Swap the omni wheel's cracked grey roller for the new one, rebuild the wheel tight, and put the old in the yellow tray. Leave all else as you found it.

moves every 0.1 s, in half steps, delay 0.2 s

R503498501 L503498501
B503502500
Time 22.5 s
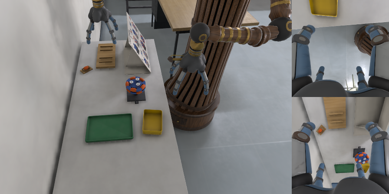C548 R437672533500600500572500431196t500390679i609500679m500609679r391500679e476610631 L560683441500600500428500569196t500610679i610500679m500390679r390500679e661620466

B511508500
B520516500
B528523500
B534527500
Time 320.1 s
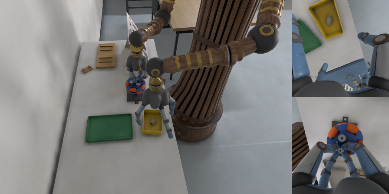C548 R492716481500600500429500570016t500482677i518500678m500518678r482500677e535664575 L517702396506599484592501540148t500584679i646500658m500416679r354500657e613603418

R503496501501570502500t500501500i499500500m500499500r500500501
R503496501501544502500t500499500i501500500m500501500r499500500
R503496501498518501500t500499500i501500500m500501500r498500500
Rt500499499m499501499
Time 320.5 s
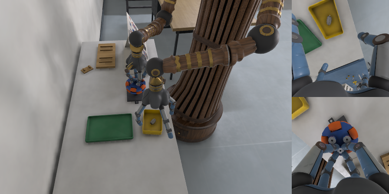C548 R492716481500600500481500598019t500481678i520500679m501519679r481500678e536664574 L517702396506599484592501540148t500584679i646500658m500416679r354500657e613603418

R501498502500500500500i500500499m499500499
hold
hold
hold
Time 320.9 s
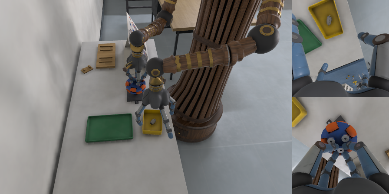C548 R492716481500600500486500599022t500480677i521500678m500521678r480500678e536664574 L517701396506599484592501540148t500584679i646500658m500416679r354500657e613603418

hold
R499500503
Rm500499499
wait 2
R501492504500458500500
R501486504500414500500m500499500
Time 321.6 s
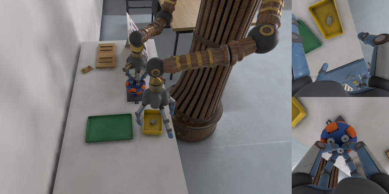C548 R492716481500600500485500599021t500480677i521500678m500521677r480500678e536664574 L517702396506599484592501540148t500584679i646500658m500416679r354500657e613603418

R501488502500402500500
R503494501500402500500m500501501e474492503
R501498502500402500500t500498501i501500500m500502501r499500500
R499498503500404500500i502500501r498500501
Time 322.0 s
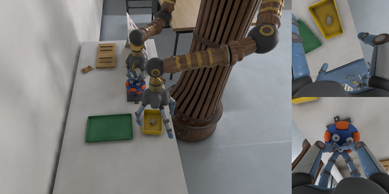C548 R492714481500600500431500573021t500480677i521500678m500520677r480500678e534664575 L517701396506599484592501540148t500584679i646500658m500416679r354500657e613603418

R501498502500402500500m500502501
R501498502500402500500t500498501r498500501
R501500502502404499500e467490504
R501498502502404499500
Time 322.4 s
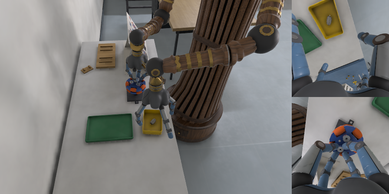C548 R492714481499600500400499505025t500478678i523500679m500522679r478500678e531663577 L517702396506599484592501540148t500584679i646500658m500416679r354500657e613603418

R499498503500402500500
R501498504499400498500
R501498504500398500500e458486507
R501498502500398500500
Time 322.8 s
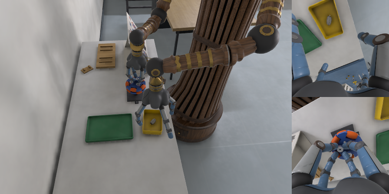C548 R492714481499600500418499442026t500477679i523500679m500523679r477500679e526662578 L517702396506599484592501540148t500584679i646500658m500416679r354500657e613603418

R499500503502398499500
R501498502502396499500
R501498502500394500500e443472508
R501498502499394498500
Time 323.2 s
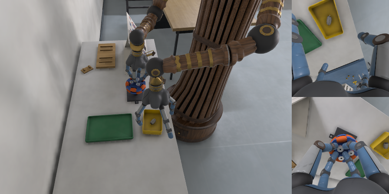C548 R492714481499600500495500400026t500477679i523500679m500523679r477500679e516658582 L517701396506599484592501540148t500584679i646500658m500416679r354500657e613603418

R499498503499394498500
R501498502500392500500
R501496504500392500500e432456502
R501496502502394499500
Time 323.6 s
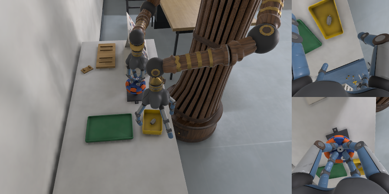C548 R492714481499600500570500429026t500477679i523500679m500523679r477500679e504652585 L517701396506599484592501540148t500584679i646500658m500416679r354500657e613603418

R501498502501394497500
R503498501499392498500
R501498502499392498500
R501500502499394498500
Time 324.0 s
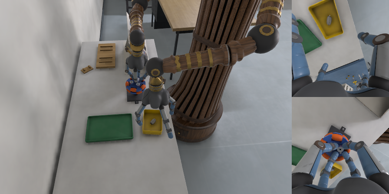C548 R492715481499600500600501505026t500477679i523500679m500523679r477500679e490641586 L517702396506599484592501540148t500584679i646500658m500416679r354500657e613603418

R501504502499396498500t500501500i498500500m500498500r501500500
R503506501500412500500t500505500i495500500m500495500r505500500
R502504499500434500500
R501500502499464498500t500503500i498500500m500498500r502500500
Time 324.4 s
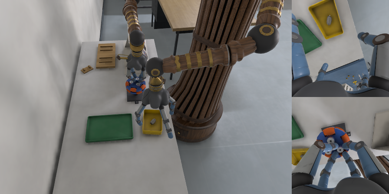C548 R492716481499600500566500576025t500477679i522500679m500522679r477500679e480630584 L517701396506599484592501540148t500584679i646500658m500416679r354500657e613603418

R501498502499488498500t500504497i492500496m500493496r506500496
Rt500509494i485500491m501484491r514500491
Ri485500491r515500491
Rm501486492r513501493
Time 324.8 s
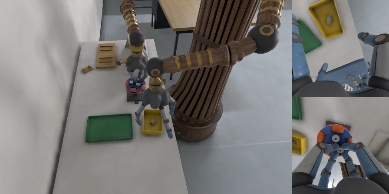C548 R492716481500600500546500589019t500481678i519500679m499519679r481500678e478628583 L517701396506599484592501540148t500584679i646500658m500416679r354500657e613603418

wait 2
R502494499
hold
Rt500509495i485499491m501485491r514500492
Rt500510494i483499490m501483490r516500491
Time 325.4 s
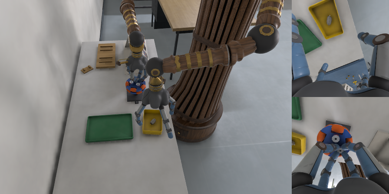C548 R492716481500600500546500589017t500481678i518500678m500518678r482500678e478628583 L517701396506599484592501540148t500584679i646500658m500416679r354500657e613603418

Rt500511494i481499489m501481489r518500490
R503494501498518501500t500512493i480500488m500480488r519500489
R503494501498560501500
R502494499500594500500
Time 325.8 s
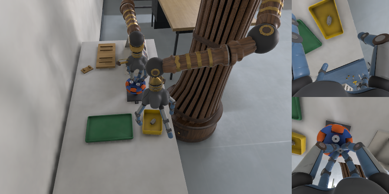C548 R492716481500600500551500586017t500482677i518499678m501518678r482501677e479629584 L517701396506599484592501540148t500584679i646500658m500416679r354500657e613603418

R502494499500606500500
R503494501501610502500
R503494501501610502500
R503494501500608500500
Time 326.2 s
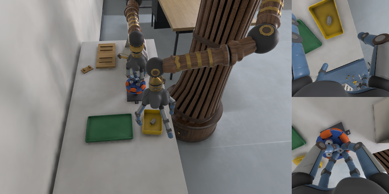C548 R492716481500600500597500526017t500482677i518499678m501518678r482501677e489640585 L517701396506599484592501540148t500584679i646500658m500416679r354500657e613603418

R503494501500608500500
R503494501501608502500
R503494501501608502500i480502488m498480488r518498490e550532486
R503494501501608502500
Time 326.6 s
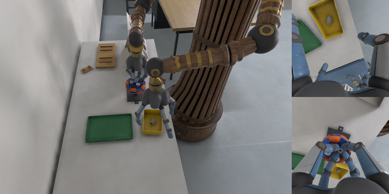C548 R492716481501600500584499445017t500482677i518499678m501518678r482501677e503651585 L517701396506599484592501540148t500584679i646500658m500416679r354500657e613603418

R503494501501608502500
R503494501501608502500
R503494501501608502500e540518481
R503494501501606502500
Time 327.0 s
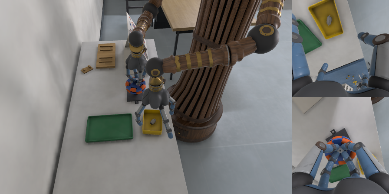C548 R492716481501600500515500401017t500481678i518499678m500518678r482500678e515658582 L517701396506599484592501540148t500584679i646500658m500416679r354500657e613603418

R503494501499604503500
R503494501498602501500
R503494501500602500500e520504484
R503494501501602502500
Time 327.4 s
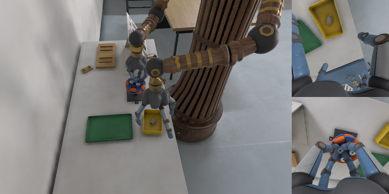C548 R492716481500600500438500421017t500481678i518499678m500518678r482500678e525661579 L517701396506599484592501540148t500584679i646500658m500416679r354500657e613603418

R503494501501600502500
R504494500498598501500
R503494501498598501500e509500490
R503494501500596500500
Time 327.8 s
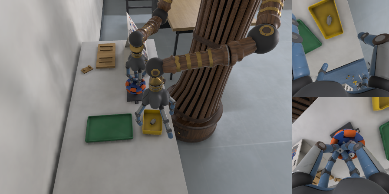C548 R492716481500600500401500488017t500482677i518500678m500518678r482500678e530663577 L517702396506599484592501540148t500584679i646500658m500416679r354500657e613603418

R503494501500596500500
R504494500498598501500
R504494500498598501500
R503494501500596500500
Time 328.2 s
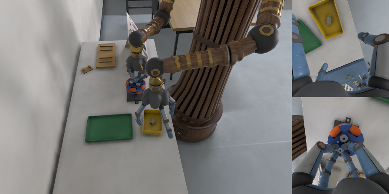C548 R492716481500600500420500560017t500482677i518500678m500518678r482500678e534664575 L517702396506599484592501539148t500584679i646500658m500416679r354500657e613603418

R503494501500590500500t500507496i488501493m500488493r511499494
R503494501501574502500t500501499i498500499m500498499r502500499e495498493
R503494501501550502500t500499500i501500500m500501500r499500500
R503494501498524501500t500499500i501500500m499501500r498500500
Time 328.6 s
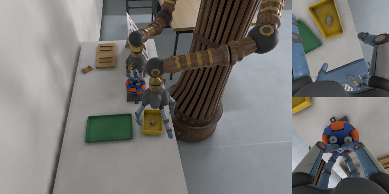C548 R492716481500600500475500597018t500481678i519499678m501519678r482500678e536664574 L517702396506599484592501540148t500584679i646500658m500416679r354500657e613603418

Rt500499500m499501500
Rt500499500i500500499m499500499
hold
hold
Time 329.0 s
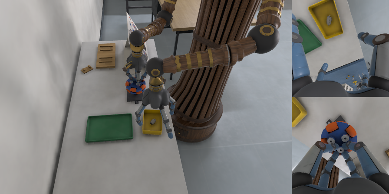C548 R492716481500600500485500599022t500479678i521499678m500521678r480500678e536664574 L517702396506599484592501540148t500584679i646500658m500416679r354500657e613603418

hold
R499500503i499501499m500499499
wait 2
R501492502500458500500
R501486502502416499500m500499500
